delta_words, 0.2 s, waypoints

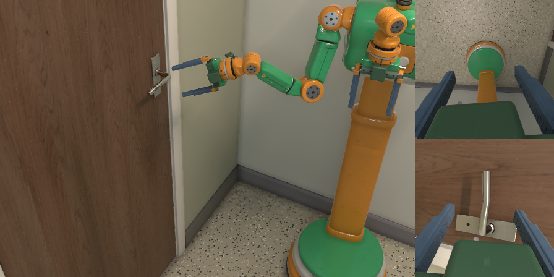R -79 850 1344, -93 35 13, -32 -93 16, 80. L 407 732 1043, 0 100 0, -94 0 35, 80. Camera 1897, 0 63 78, 100 0 0

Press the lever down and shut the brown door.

R right 22 up 7 near 6 tipaway 0 L left 1 tipaway 0
